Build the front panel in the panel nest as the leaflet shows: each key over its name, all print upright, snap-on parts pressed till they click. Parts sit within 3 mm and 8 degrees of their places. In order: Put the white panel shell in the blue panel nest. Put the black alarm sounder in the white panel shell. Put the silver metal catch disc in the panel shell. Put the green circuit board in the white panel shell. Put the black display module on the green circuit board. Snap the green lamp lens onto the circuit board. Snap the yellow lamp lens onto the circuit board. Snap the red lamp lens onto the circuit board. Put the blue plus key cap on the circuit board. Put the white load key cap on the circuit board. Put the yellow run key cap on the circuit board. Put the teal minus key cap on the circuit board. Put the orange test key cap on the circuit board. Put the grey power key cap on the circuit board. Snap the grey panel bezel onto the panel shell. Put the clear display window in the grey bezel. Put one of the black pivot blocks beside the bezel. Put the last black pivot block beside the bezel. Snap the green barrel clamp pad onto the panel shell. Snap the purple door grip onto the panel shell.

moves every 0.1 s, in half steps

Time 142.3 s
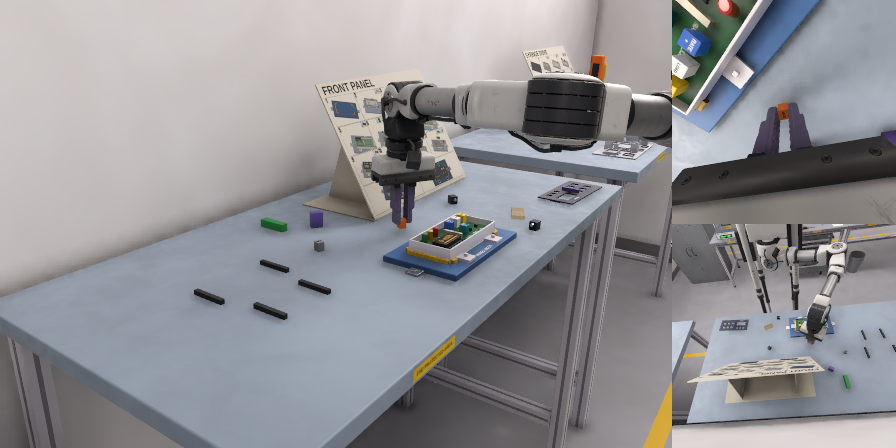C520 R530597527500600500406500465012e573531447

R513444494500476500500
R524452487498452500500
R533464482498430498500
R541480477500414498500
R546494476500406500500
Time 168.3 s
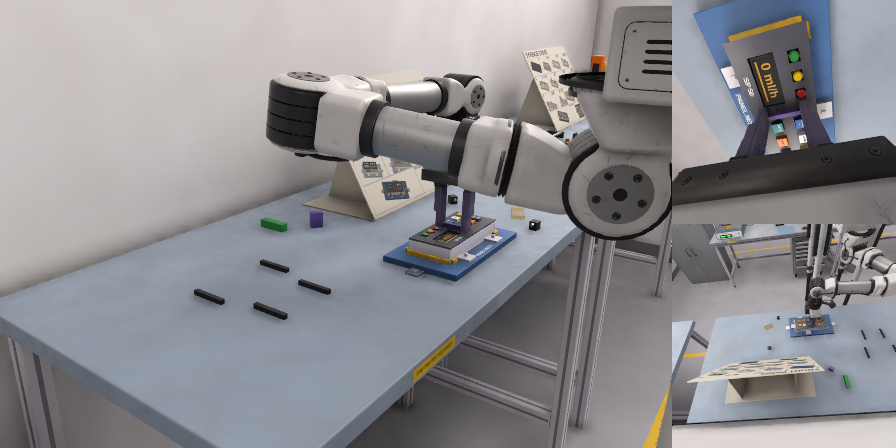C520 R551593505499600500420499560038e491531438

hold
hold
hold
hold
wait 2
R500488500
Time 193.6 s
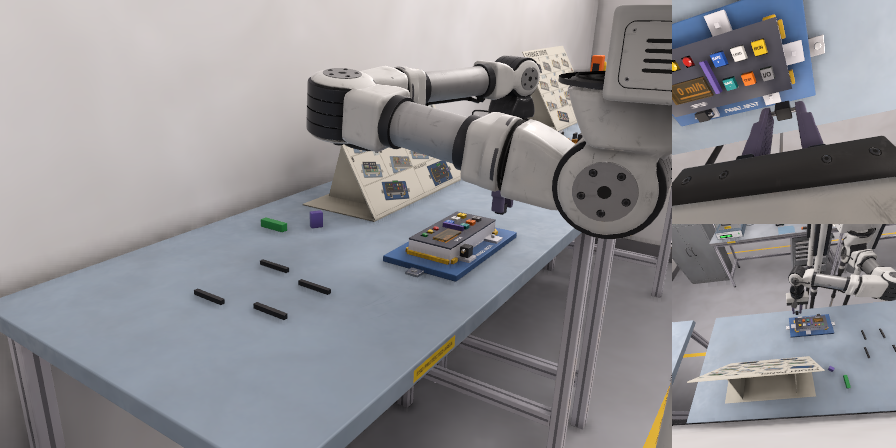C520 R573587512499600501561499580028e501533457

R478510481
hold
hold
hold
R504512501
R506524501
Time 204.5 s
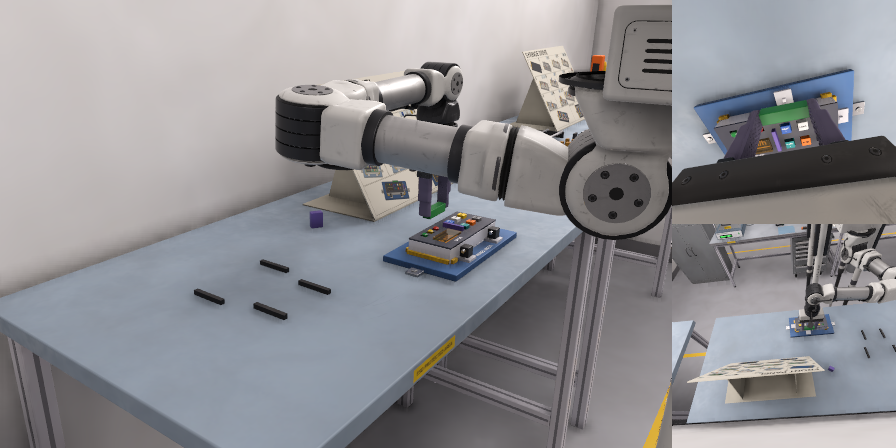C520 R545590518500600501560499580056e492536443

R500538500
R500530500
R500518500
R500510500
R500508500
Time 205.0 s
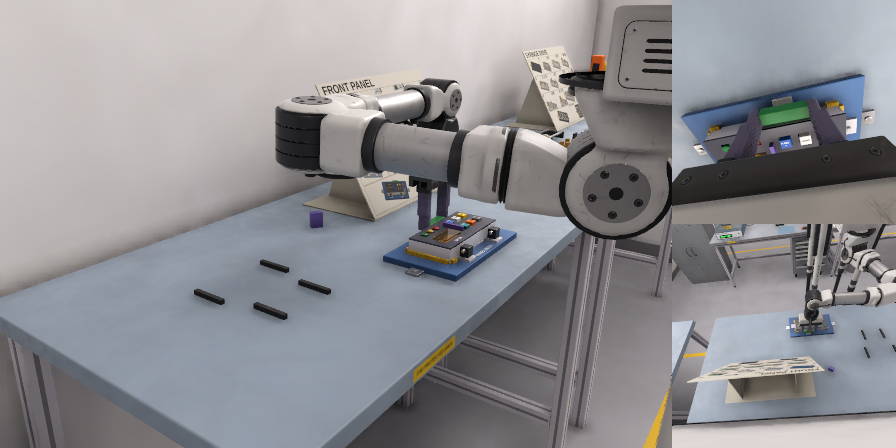C520 R545596518500600501560499580056e492539443

hold
R500508500
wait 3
R500506498
hold
R500506500
R500502500
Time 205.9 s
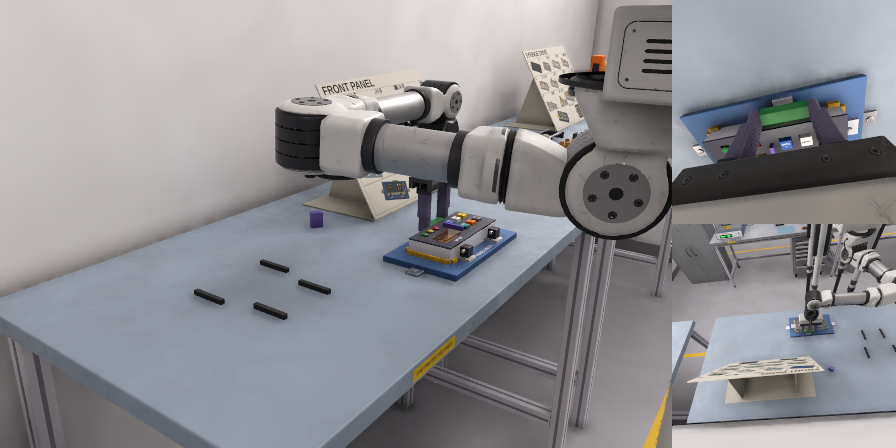C520 R545597518500600501560499580056e492539443

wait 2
R500508500
R500512500
R500514500
R500518500
hold
R500516500
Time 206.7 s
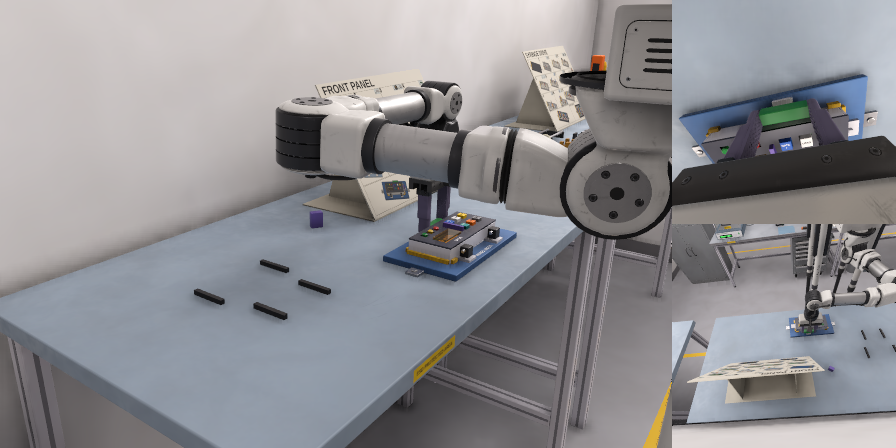C520 R544597518500600501560499580056e492539443

R500508500
R500502500
R500500500
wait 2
R500500500500500500514
hold
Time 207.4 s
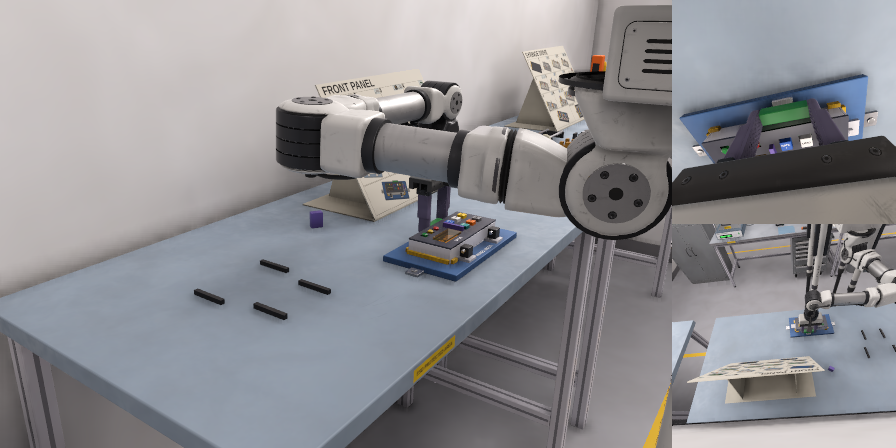C520 R544597518499600500560500580056e492539444

hold
hold
hold
hold
hold
hold
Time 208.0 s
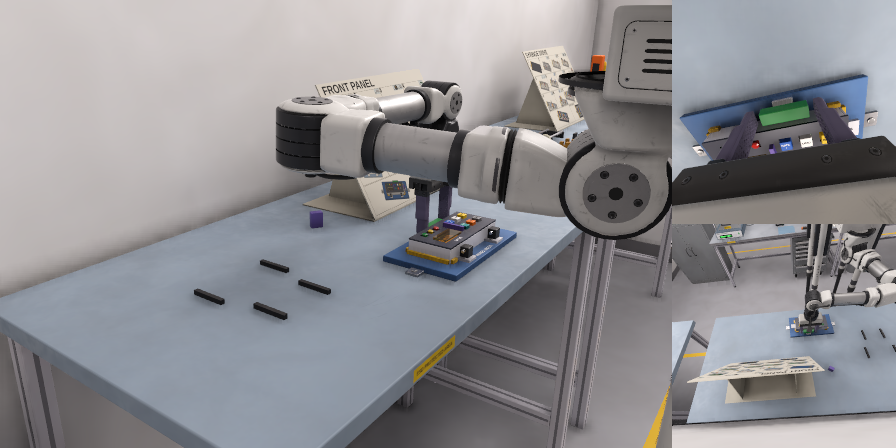C520 R544597518499600500560500580070e492539444

R500486500
R500472500
R498458500
R496454501
R485466504500504500500
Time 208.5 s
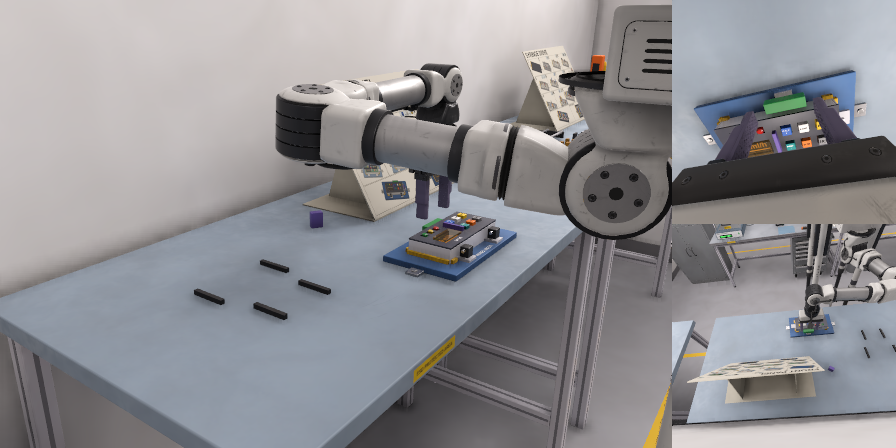C520 R544590518499600501560500580070e492535443

R466482510500510500475
R435496518500520498500
R406500528500528498500
R383502533500534500500
R374502538500536502500
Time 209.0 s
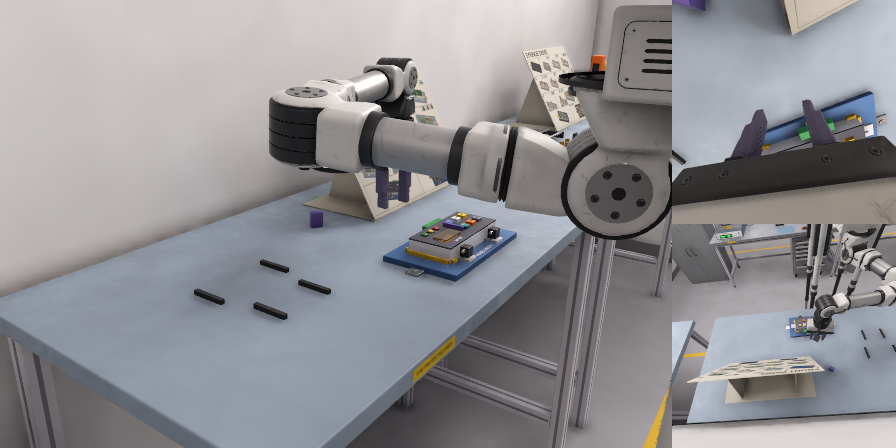C520 R523588524500600500576499565045e491536439

R368502537500538500500
R368502537500538500500
R374504536502536500500
R389506534502534502500
R418508526500526502500
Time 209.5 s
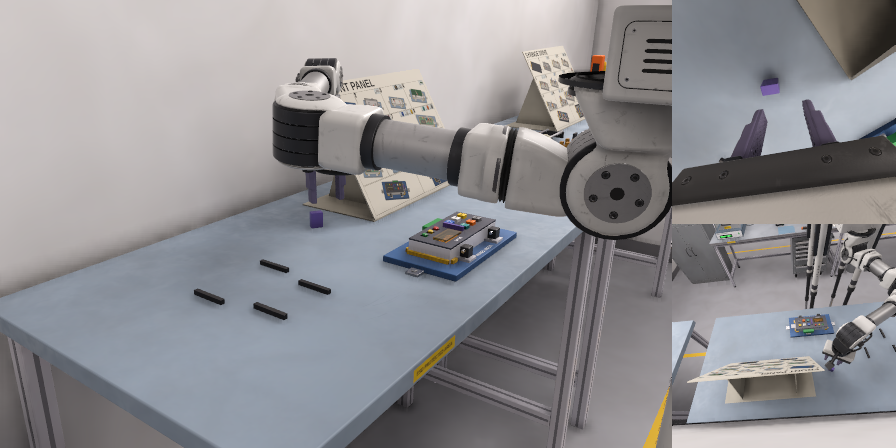C520 R492588533501600500592499538045e491537442

R448510515500516502500
R475506509
hold
R500500502
hold
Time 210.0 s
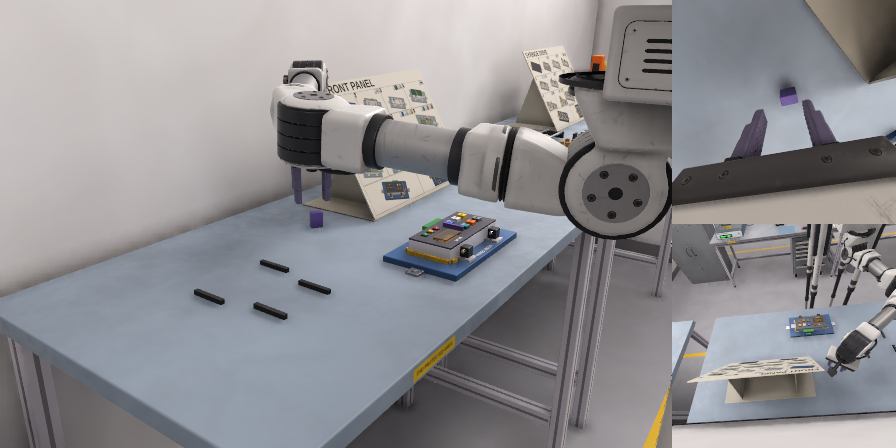C520 R487589535500600500594500534045e493537444

R502504500
R508514503
R513526506
R511534506
R506534503
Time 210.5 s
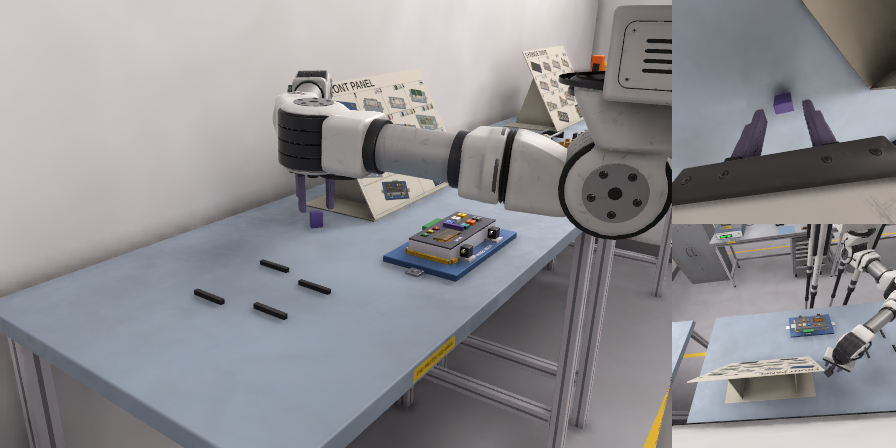C520 R489594536500600500594500534045e493540445

R500526500
R500518500
hold
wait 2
R500500500500500500460
R500500500500500500460
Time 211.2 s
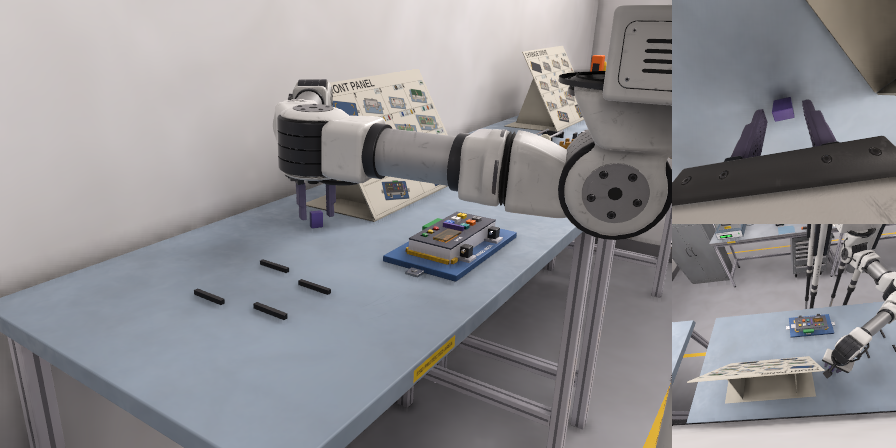C520 R489598536500600500594500534045e493542445

R500500500500500500460
hold
R500500500500500500460
R500500500500500500471
hold
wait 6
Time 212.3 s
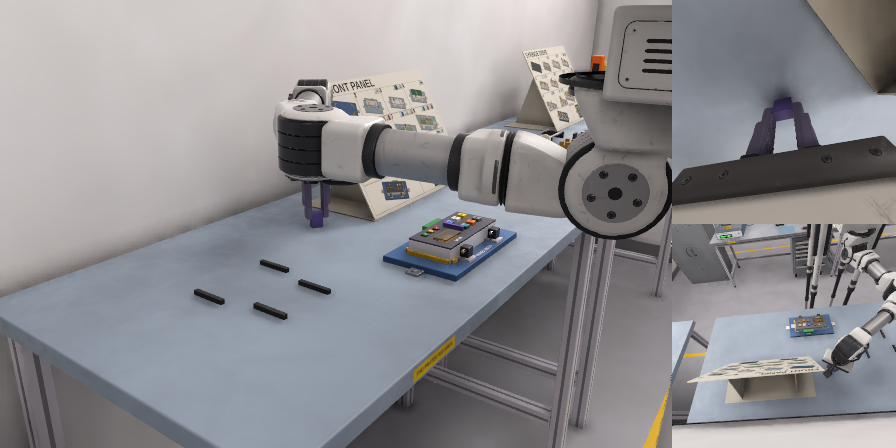C520 R489598536500600500594500534022e493542445

R500480500
R500458500
R512442498500490500500
R531442496500476500500e500478498
R561448494500452500500
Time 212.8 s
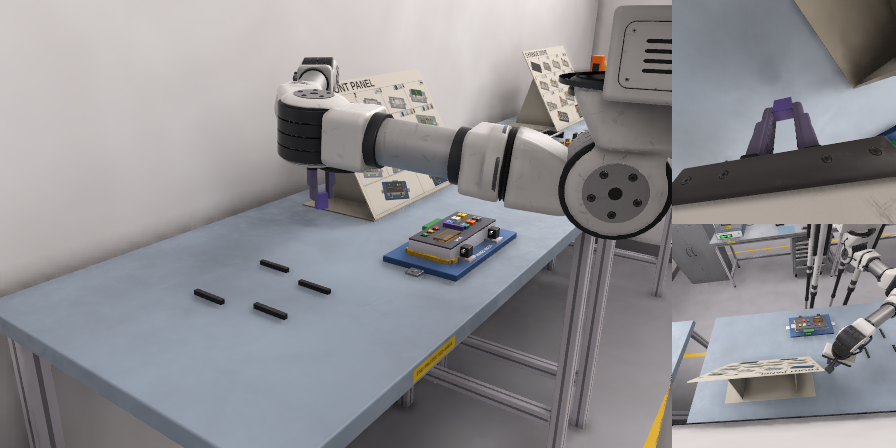C520 R493586535500600500589500545022e493537444

R588462491500430500500
R608478488498414500500
R619492485498406500500
R623500486498402500500
R625500486500402500500
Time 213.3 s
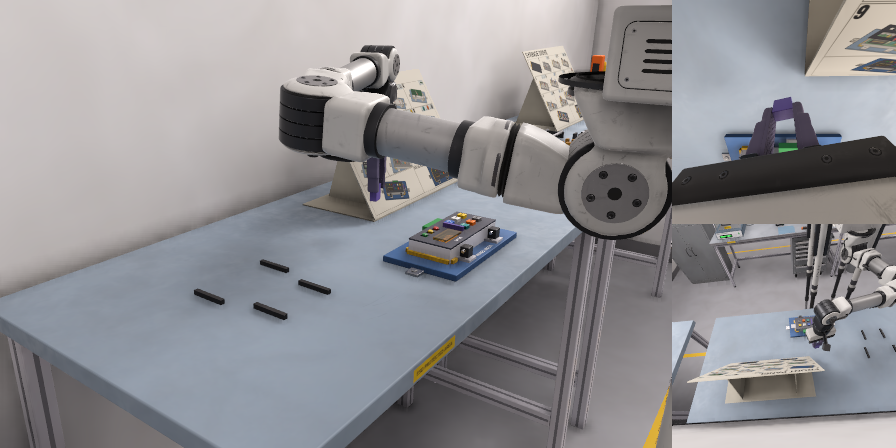C520 R522583532499600500532500595022e493533445

R625498488500402498500
R625500488500402498500
R623500486498402500500
R621500485498402500500
R615502487500408500500
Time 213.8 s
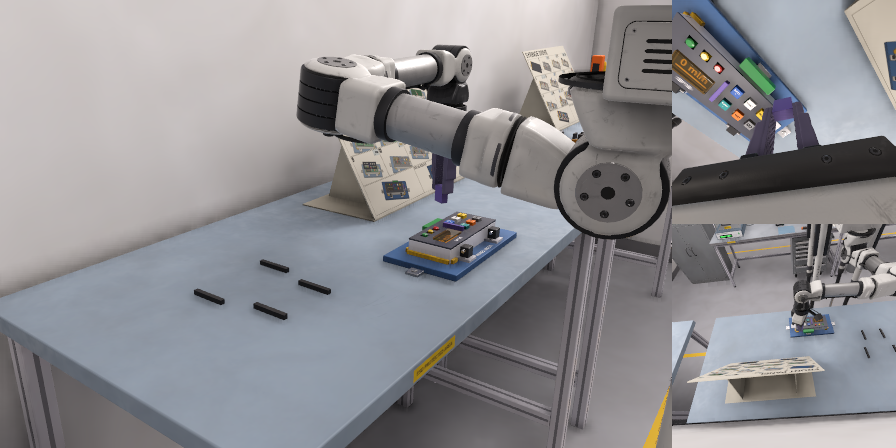C520 R553583529499600500450499586022e499528453

R602504489500416500500
R578508492500438500500
R549510494500460500500e517502522
R523506497500480500500
hold
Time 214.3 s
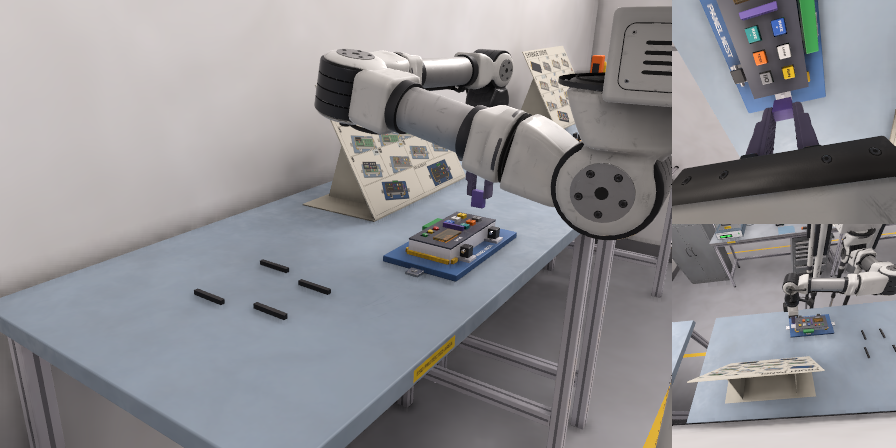C520 R567584527499600500420499560022e505526461

hold
hold
R502514502
R506526503
R506536501
R502538500
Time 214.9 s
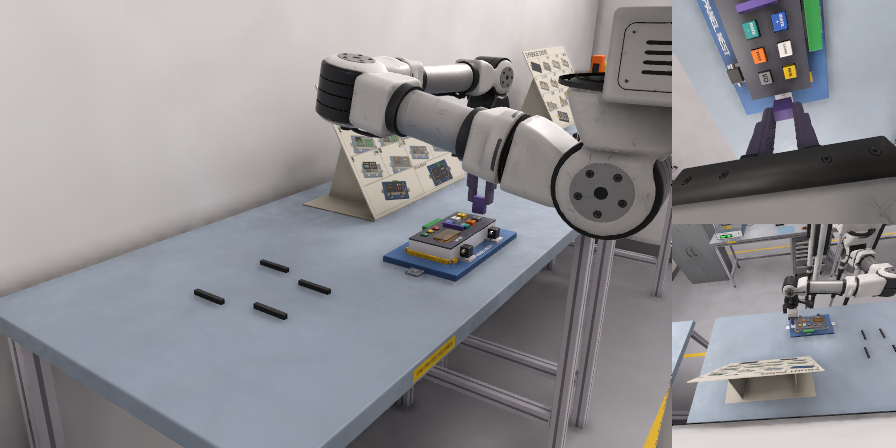C520 R568589527499600500420499560022e505528462

R500530500
R500518500
R500508500
R500508500
R500506500500500498500
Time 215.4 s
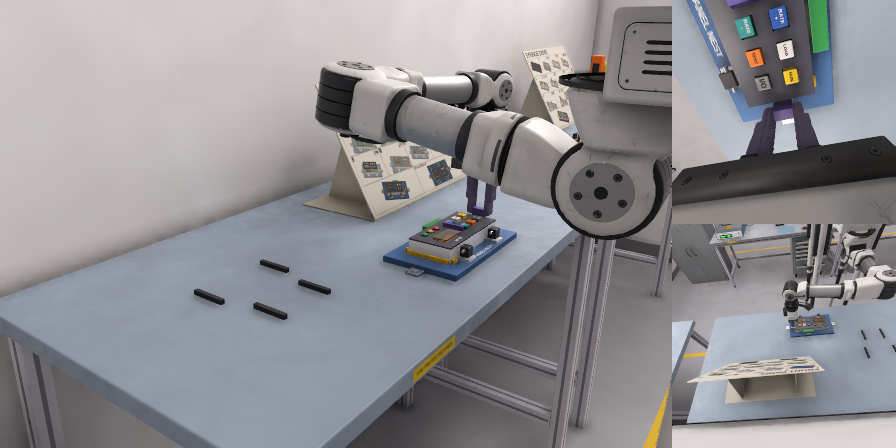C520 R568593527499600500420499560022e505530462

hold
hold
R500508500
R502514500
R502516500
R500520500
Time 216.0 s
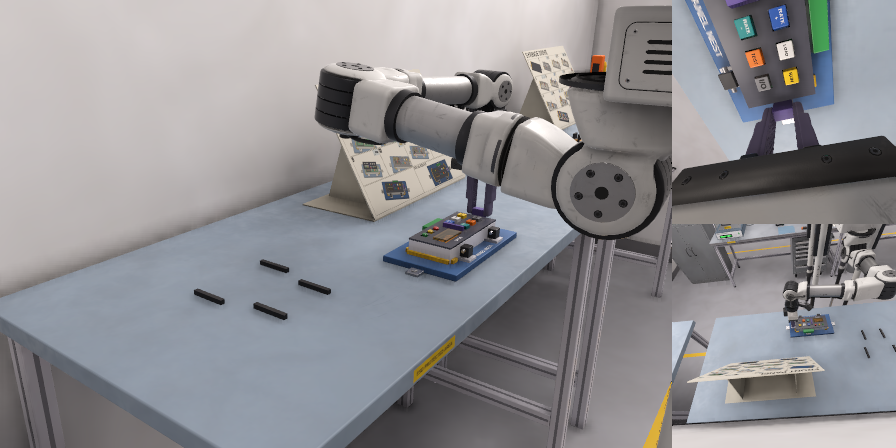C520 R568594527499600501420499560022e505530462

hold
R500518500
R500510500
R500504500
R500502500
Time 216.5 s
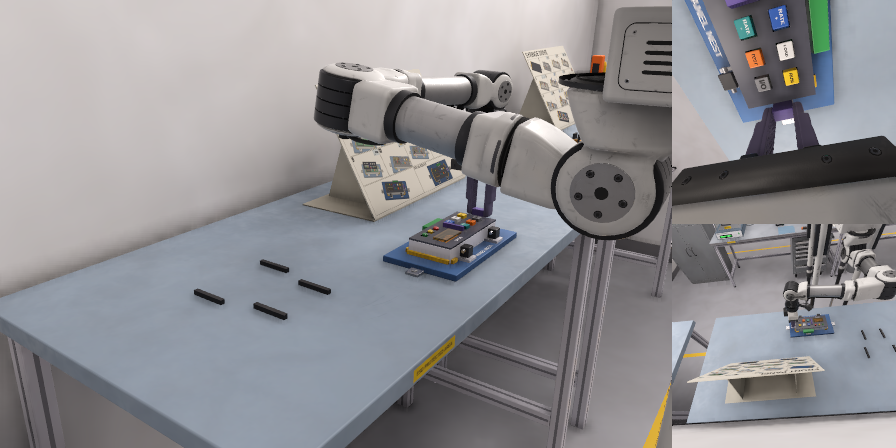C520 R568594527499600501420499560022e505530462

hold
hold
R502502500498500500514
hold
hold
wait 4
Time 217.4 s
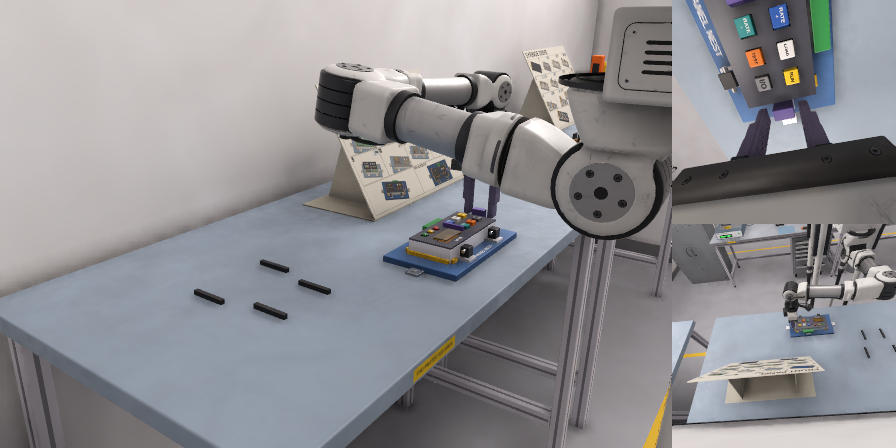C520 R568594527499600500420499560036e505530462

hold
R498484500
R498464500
R496442498
R495428493500500500540
R487414488500500500540
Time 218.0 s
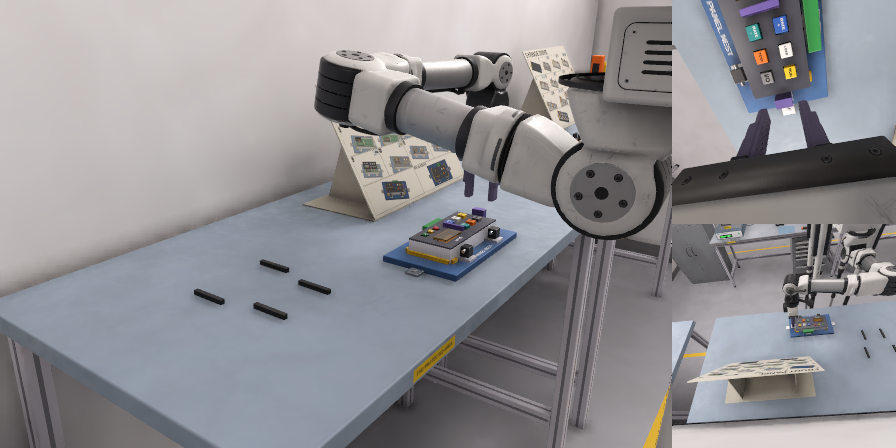C520 R568586527500600500420499560036e505525461

R484408484500500500540
R481410479500500500540
R482420480498500500540
R486446484498500500540
R491470491498500500540
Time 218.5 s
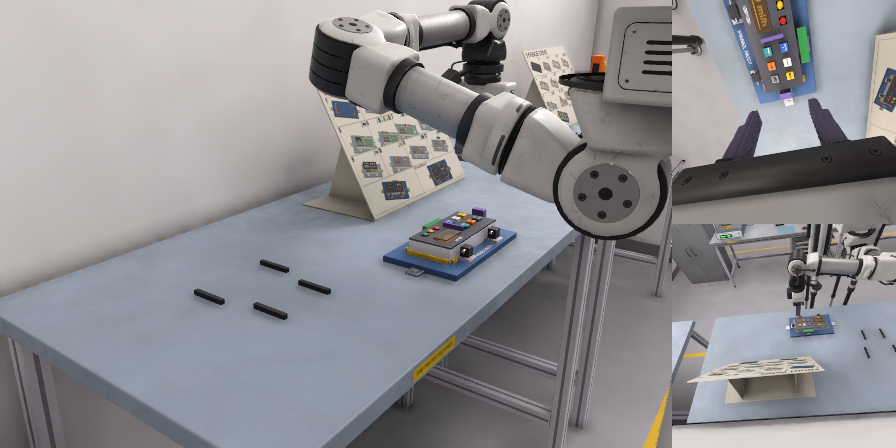C520 R564563522500600500420500560067e504516454

R495488495500500500540
R498496498500500500533
hold
hold
hold
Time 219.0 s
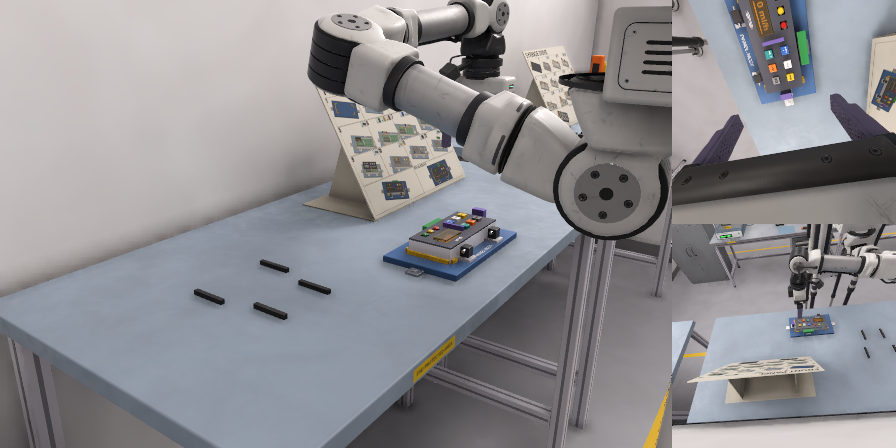C520 R563561521500600500420500560109e503515454

hold
hold
hold
hold
hold
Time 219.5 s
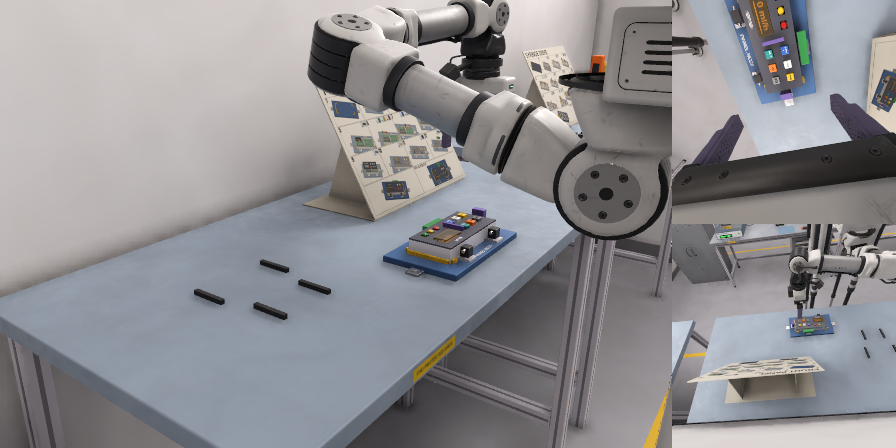C520 R563561521500600500420500560109e503515454

hold
hold
hold
hold
hold
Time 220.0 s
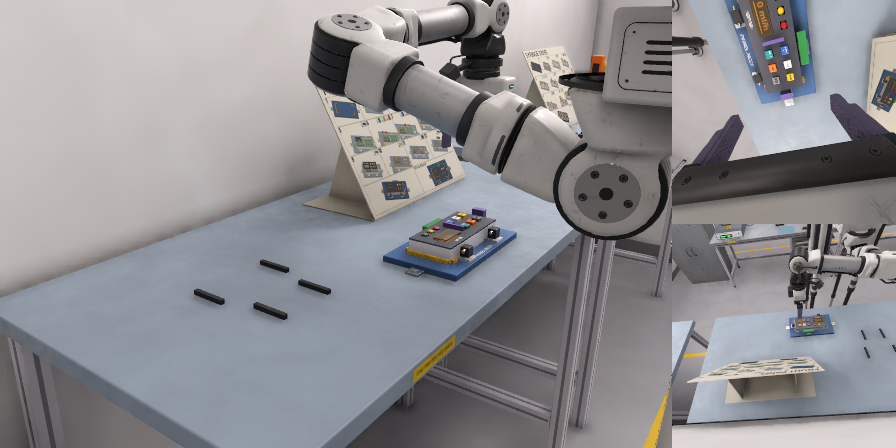C520 R563561521500600500420500560109e503515454

done
